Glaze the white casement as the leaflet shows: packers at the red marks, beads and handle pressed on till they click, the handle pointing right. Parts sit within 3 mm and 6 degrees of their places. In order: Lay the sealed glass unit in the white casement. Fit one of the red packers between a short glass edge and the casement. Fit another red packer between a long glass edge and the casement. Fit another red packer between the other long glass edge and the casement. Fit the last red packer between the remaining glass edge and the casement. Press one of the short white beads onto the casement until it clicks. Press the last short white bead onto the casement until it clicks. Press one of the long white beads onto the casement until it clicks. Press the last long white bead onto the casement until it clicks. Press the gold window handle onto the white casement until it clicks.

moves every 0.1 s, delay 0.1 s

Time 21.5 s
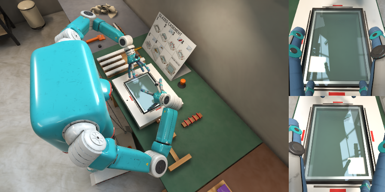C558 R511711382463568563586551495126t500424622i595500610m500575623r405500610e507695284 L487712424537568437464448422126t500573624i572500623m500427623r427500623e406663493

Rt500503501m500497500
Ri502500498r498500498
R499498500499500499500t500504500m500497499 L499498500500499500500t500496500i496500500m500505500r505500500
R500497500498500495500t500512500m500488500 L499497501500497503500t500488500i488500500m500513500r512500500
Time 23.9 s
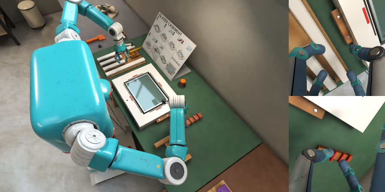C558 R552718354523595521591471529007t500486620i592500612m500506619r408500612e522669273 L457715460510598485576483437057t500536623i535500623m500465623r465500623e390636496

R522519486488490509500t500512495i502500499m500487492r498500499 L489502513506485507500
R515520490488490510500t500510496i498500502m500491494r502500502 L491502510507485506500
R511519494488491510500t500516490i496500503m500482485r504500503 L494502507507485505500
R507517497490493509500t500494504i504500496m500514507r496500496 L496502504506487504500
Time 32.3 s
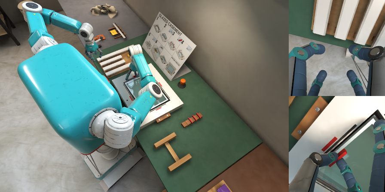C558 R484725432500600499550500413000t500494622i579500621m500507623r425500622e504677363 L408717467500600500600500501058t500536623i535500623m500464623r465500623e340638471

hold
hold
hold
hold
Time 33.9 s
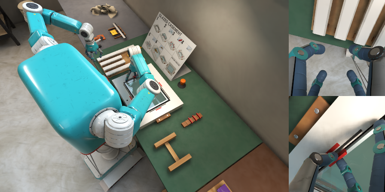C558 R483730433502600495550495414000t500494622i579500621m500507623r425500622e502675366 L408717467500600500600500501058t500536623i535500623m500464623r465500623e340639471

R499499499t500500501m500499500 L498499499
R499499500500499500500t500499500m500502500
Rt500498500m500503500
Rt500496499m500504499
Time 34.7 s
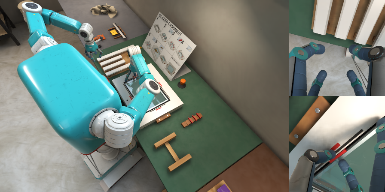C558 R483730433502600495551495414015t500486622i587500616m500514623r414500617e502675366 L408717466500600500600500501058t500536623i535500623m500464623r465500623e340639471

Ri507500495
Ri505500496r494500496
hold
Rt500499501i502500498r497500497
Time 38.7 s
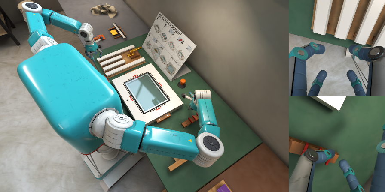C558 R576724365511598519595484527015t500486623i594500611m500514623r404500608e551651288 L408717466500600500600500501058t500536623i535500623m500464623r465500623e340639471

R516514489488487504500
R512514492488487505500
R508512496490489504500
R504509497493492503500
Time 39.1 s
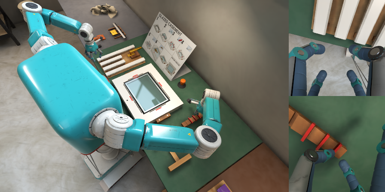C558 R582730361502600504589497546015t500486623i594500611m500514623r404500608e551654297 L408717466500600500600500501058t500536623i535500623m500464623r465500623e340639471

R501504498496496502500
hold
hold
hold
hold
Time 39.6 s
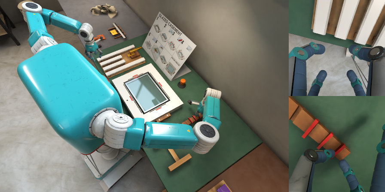C558 R582732361500600500587500549015t500486623i594500611m500514623r404500608e551655299 L408717466500600500600500501058t500536623i535500623m500464623r465500623e340639471

R499505500500499500500
R499511500500498500500
R499512500
R499509500
R499505500
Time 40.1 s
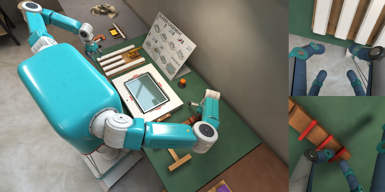C558 R582736361500600500586500551015t500486623i594500611m500514623r404500608e551657301 L408717466500600500600500501058t500536623i535500623m500464623r465500623e340639471

hold
hold
Rt500504500m500496500
Rm500495500
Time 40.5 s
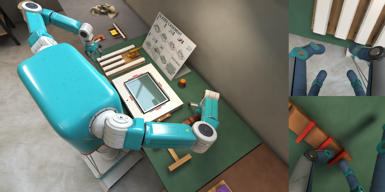C558 R582737361500600500586500551014t500487623i594500611m500514623r404500608e551657301 L408717466500600500600500501058t500536623i535500623m500464623r465500623e340639471

Rt500505500
Rt500505500m500495500
Rt500504500m500495500
Rt500505500m500495500
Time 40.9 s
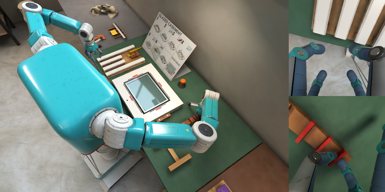C558 R582736361500600500586500551004t500492623i594500611m500509624r404500608e551657301 L408717466500600500600500501058t500536623i535500623m500464623r465500623e340639471

Rt500502499m500496498
Rt500506496i501500499m500490494r502500502
Rt500510492i498500502m500485489r505500504
Rt500511493i495500504m500484490r507500505
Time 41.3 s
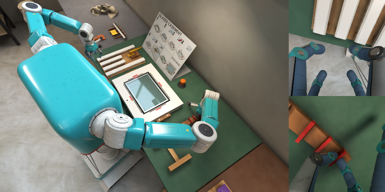C558 R582737361500600500586500551001t500493623i593500612m500507623r405500610e551657301 L408717466500600500600500501058t500536623i535500623m500464623r465500623e340639471

R500499499i494500504r506500505
R500495499i494500504r505500504
R499491499501500499500i495500504r506500504
R496485500504500496500t500511494i494500504
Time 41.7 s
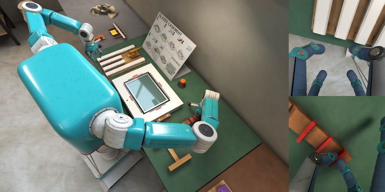C558 R582735361500600500586499551000t500493622i586500616m500507622r412500616e551656300 L408717466500600500600500501058t500536623i535500623m500464623r465500623e340639471

R492481501508500494500r505500503
R484477503512500491500i497500502r506500503
R473475506514500490500
R461476509514500490500i499500501r505500503
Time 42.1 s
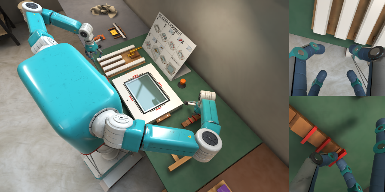C558 R575726363513598516585481549000t500493623i582500619m500507622r419500619e551651288 L408717466500600500600500501058t500536623i535500623m500464623r465500623e340639471

R453479512513500491500r505500503
R449483514511500493500i501500499
R448487514509500494500
R447490514507500496500i503500498r501500500
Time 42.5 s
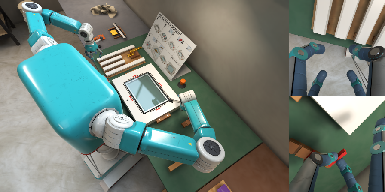C558 R555719369524592532582463544000t500493623i581500620m500507622r424500622e550650283 L408717466500600500600500501058t500536623i535500623m500464623r465500623e340639471

R447492515505500497500
R447495515503500498500
R447497514
R447498514
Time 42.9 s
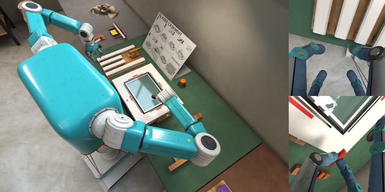C558 R532717375527589536580458542000t500493623i583500619m500507622r424500622e550658292 L408717466500600500600500501058t500536623i535500623m500464623r465500623e340639471

R448498515499500501500
R448500515497500502500
R448501515496500503500
R448503515494500505500
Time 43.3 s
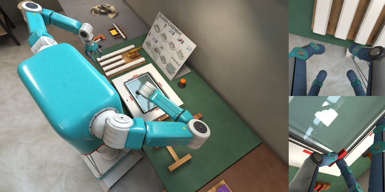C558 R510717382525591533581461544000t500493623i583500619m500507622r424500622e547668312 L408717466500600500600500501058t500536623i535500623m500464623r465500623e340639471

R449505515492500506500
R449508515490500508500
R452510514488500509500
R462511512486500510500
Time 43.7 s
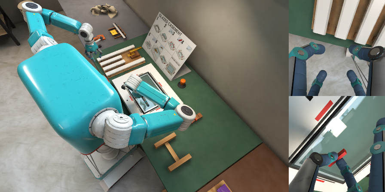C558 R488721388515597520585477548000t500493623i583500619m500507622r424500622e537675333 L408717466500600500600500501058t500536623i535500623m500464623r465500623e340639471

R472512509486500511500
R483511506488500510500
R491509503491500508500
R496505501495500504500
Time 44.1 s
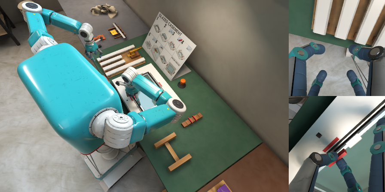C558 R479726391501600501586498550000t500493623i583500619m500507622r424500622e531678340 L408717466500600500600500501058t500536623i535500623m500464623r465500623e340639471

hold
hold
hold
R500500500500500499500
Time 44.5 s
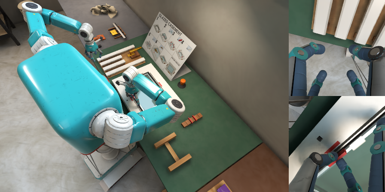C558 R479727391500600500587500550000t500493623i583500619m500507622r424500622e530678340 L408717466500600500600500501058t500536623i535500623m500464623r465500623e340639471

R500502500501499497500
R500503500501499497500
R500503499
R500503499
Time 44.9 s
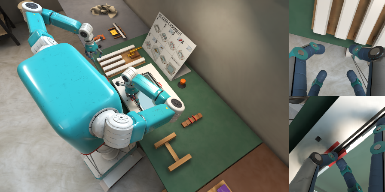C558 R479728391503600501586497551000t500493623i583500619m500507622r424500622e530678341 L408717466500600500600500501058t500536623i535500623m500464623r465500623e340639471

R500504499
R500503500e498505499
hold
R499499500t500506497i501500500m500492496
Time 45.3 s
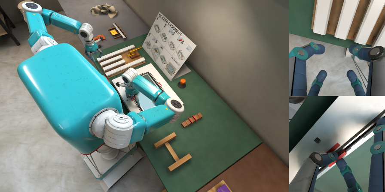C558 R479730391503600501586497551000t500493623i583500619m500507622r424500622e529680340 L408717466500600500600500501058t500536623i535500623m500464623r465500623e340639471

Rt500501500m500500501
Rt500499500m500502500
Rt500497500m500503500
Rt500496499i499500501m500504499
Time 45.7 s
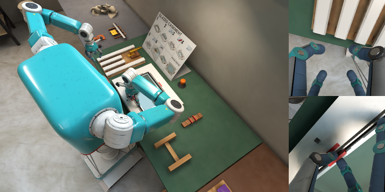C558 R479730391503600501586497551003t500492623i583500618m500509623r424500622e529680340 L408717466500600500600500501058t500536623i535500623m500464623r465500623e340639471

Rt500494500i503500498m500505500r494500497
Rt500493500i508500494m500505500r488500493
Rt500493502i509500493
Rt500493502i507500495m500502501r489500493
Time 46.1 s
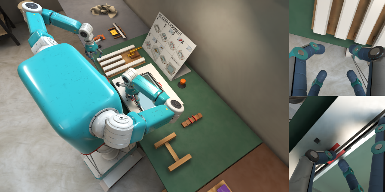C558 R479730391503600501586497551013t500488622i587500616m500514622r415500617e529680340 L408717466500600500600500501058t500536623i535500623m500464623r465500623e340639471

Rt500494502r491500494
Rr492500494
Rt500495502i503500497
Ri504500497r497500498
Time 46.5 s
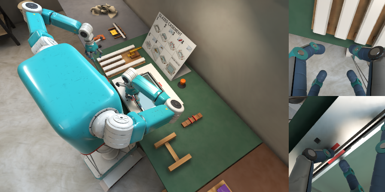C558 R479730391503600501586497551016t500485622i592500613m500514623r406500611e529680340 L408717466500600500600500501058t500536623i535500623m500464623r465500623e340639471

R500495499502500498500t500496503r497500497
R502487498504500497500
R508479495508500495500t500501501i503500497r499500499
R517476492512500493500t500504499i503500497
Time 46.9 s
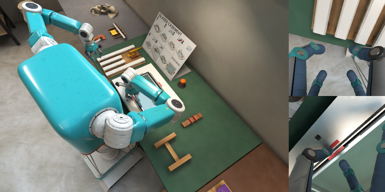C558 R481725390507599507586490551020t500482625i593500611m500515623r404500608e532677339 L408717466500600500600500501058t500536623i535500623m500464623r465500623e340639471

R528478488513500491500i503500497
R538482485513500491500i502500498
R544486483511500493500t500501499e526487455
R547489482509500495500
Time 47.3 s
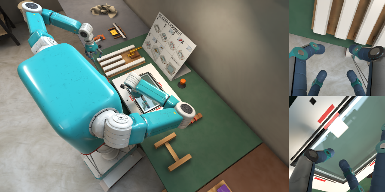C558 R497717385519595525583471547016t500485624i592500612m500515623r404500609e542671325 L408717466500600500600500501058t500536623i535500623m500464623r465500623e340639471

R547491482507500496500i502500498
R547493483505500496500i504500496
R547496483503500497500
R548498482502500498500
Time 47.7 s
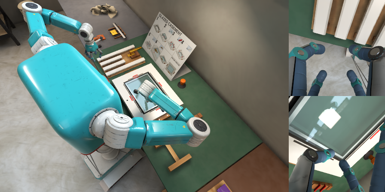C558 R517715377524591533582463544016t500486623i592500612m500515623r404500609e549663303 L408717466500600500600500501058t500536623i535500623m500464623r465500623e340639471

R549499482
R548501482
R548502483499500501500
R548504483497500503500
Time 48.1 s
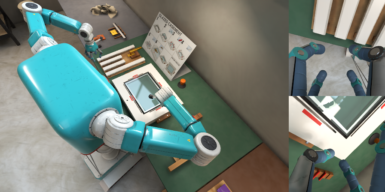C558 R538716370524591533582463544016t500486623i592500612m500515623r404500609e550653285 L408717466500600500600500501058t500536623i535500623m500464623r465500623e340639471

R548505484495500503500
R548507484494501504500
R547510484492501505500
R546514484490500507500
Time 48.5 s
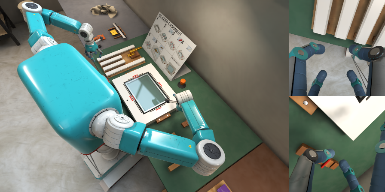C558 R559719363518595524584472547016t500486623i592500612m500515623r404500609e550648280 L408717466500600500600500501058t500536623i535500623m500464623r465500623e340639471

R542518486488500508500
R534521489487500509500
R523520493488500509500
R512517496490500507500
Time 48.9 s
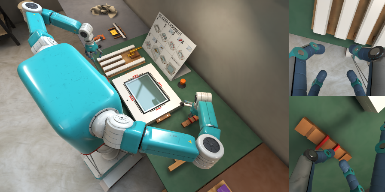C558 R574728357504600507587493550016t500486623i592500612m500515623r404500609e551652288 L408717466500600500600500501058t500536623i535500623m500464623r465500623e340639471

R505511498493500504500
hold
R500500499499500500500
hold
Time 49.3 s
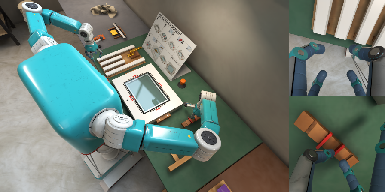C558 R575732357500600500587500550016t500486623i592500612m500515623r404500609e551654293 L408717466500600500600500501058t500536623i535500623m500464623r465500623e340639471

hold
R499505499
R499511499
R499512499
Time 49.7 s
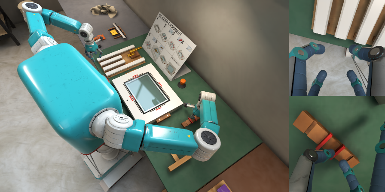C558 R575734357500600500587500550016t500486623i592500612m500515623r404500609e551655293 L408717466500600500600500501058t500536623i535500623m500464623r465500623e340639471

R500508499
R499504499
R499501500
hold
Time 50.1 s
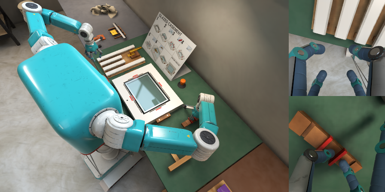C558 R575737357501600500587499550015t500486623i592500612m500514623r404500609e551657293 L408717466500600500600500501058t500536623i535500623m500464623r465500623e340639471

Rt500504500m500495500
hold
Rt500504500m500495500
Rt500504500m500494500
Rt500504500m500495500
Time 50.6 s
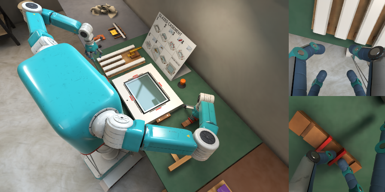C558 R575737357501600501587499550007t500490623i592500612m500510623r404500609e551657294 L408717466500600500600500501058t500536623i535500623m500464623r465500623e340639471

R499500499499500501500t500504500m500495500
Rt500501499m500497498
Rt500505496i503500497m500490494r502500502
Rt500510494i500500499m500485490r505500504
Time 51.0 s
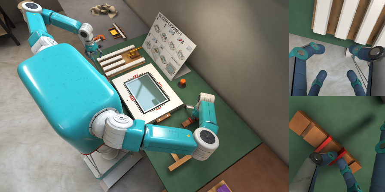C558 R575736357500600500587500550003t500491623i592500612m500507624r404500609e551657294 L408717466500600500600500501058t500536623i535500623m500464623r465500623e340639471

Rt500511493i497500502m500484490
Ri496500503m500485491r505500504
R499496499t500510494i497500502r505500504
R499491499501500499500i499500501r505500504
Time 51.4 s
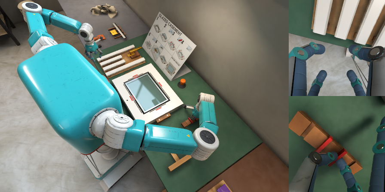C558 R575737357500600500587500550000t500493622i586500617m500506623r409500613e551657294 L408717466500600500600500501058t500536623i535500623m500464623r465500623e340639471

R498486501504500497500r506500504
R497482503508500494500i501500499r506500504
R493480505511500491500
R488478509513500489500r505500503
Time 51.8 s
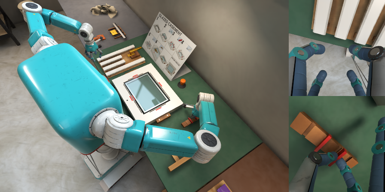C558 R574731358506600508586491550000t500493622i585500618m500506623r416500618e551653287 L408717466500600500600500501058t500536623i535500623m500464623r465500623e340639471

R481477516513500488500i497500502r503500502
R476478523513500488500
R471481530513500490500
R467484534512500491500
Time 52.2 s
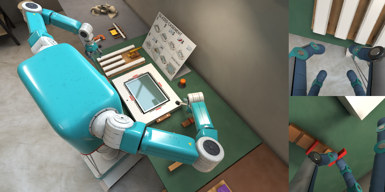C558 R566722366524594526582466546000t500493622i583500619m500506623r419500620e550651284 L408717466500600500600500501058t500536623i535500623m500464623r465500623e340639471

R464487536509500493500i500500499r499500499
R464491537505500496500
R464494538502500498500i500500499r499500499
R465497538i496500502r502500501
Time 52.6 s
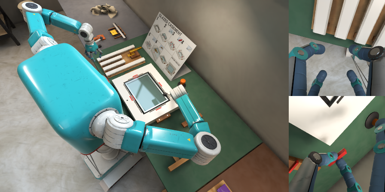C558 R551717383531588537579454541000t500493622i581500619m500506623r419500619e551658296 L408717466500600500600500501058t500536623i535500623m500464623r465500623e340639471

R465499538498500502500i494500503
R465501538496500504500
R465504538493500506500
R466506537490500509500
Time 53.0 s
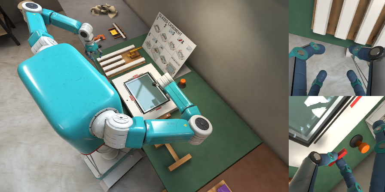C558 R536718399528590533580459543000t500493622i576500621m500506623r420500620e548662318 L408717466500600500600500501058t500536623i535500623m500464623r465500623e340639471

R471509532487500511500
R477510526487500511500
R484512519487500511500
R489511513487500511500
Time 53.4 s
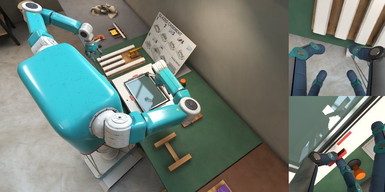C558 R524723412513598515585481548000t500493622i576500622m500506623r421500620e540664337 L408717466500600500600500501058t500536623i535500623m500464623r465500623e340639471

R493510508489500510500
R496507505492500508500
R498503501496500504500
hold
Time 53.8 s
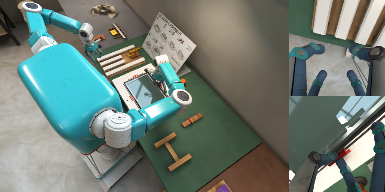C558 R521727415500600500587500550000t500493622i576500622m500506623r421500620e535665344 L408717466500600500600500501058t500536623i535500623m500464623r465500623e340639471

R500499499
hold
hold
R500500500500500499500
R499502500499499499500
